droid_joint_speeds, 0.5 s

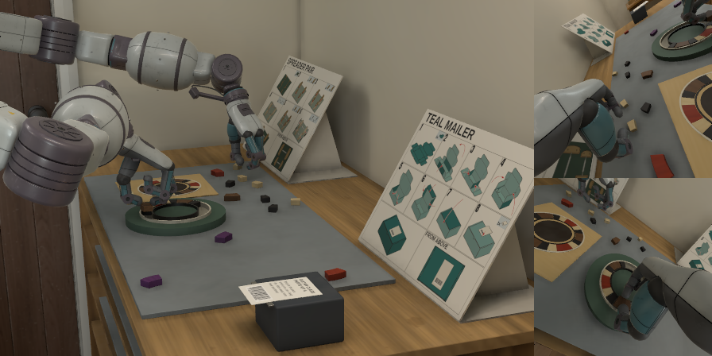R joints 74 24 -86 113 35 -85 78, 557 107 937, -11 -2 -99, 98 18 -11, 7, tips 24 37 133, 27 74 136, 9 55 82. L joints 80 49 -80 58 116 -59 -68, 801 413 932, 0 1 -100, -45 89 0, 14, tips 24 -34 133, 26 -82 136, 9 -54 93. Torso joints 554. Base. Camera 610 -1756 1506, 11 96 -27, 99 -12 -2

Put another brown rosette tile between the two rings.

[-0.03, -0.02, 0.02, -0.02, 0.00, -0.05, 0.09, 1.00, 0.000, 0.000, 0.000, 0.000, 0.000, 0.000, 0.000, 0.000, 0.000, -0.02, 0.01, 0.00, 0.03, 0.00, 0.01, -0.01, 0.88, 0.000, 0.000, 0.000, 0.000, 0.000, 0.000, 0.000, 0.000, 0.000, 0.000, 0.000, 0.000, 0.000]
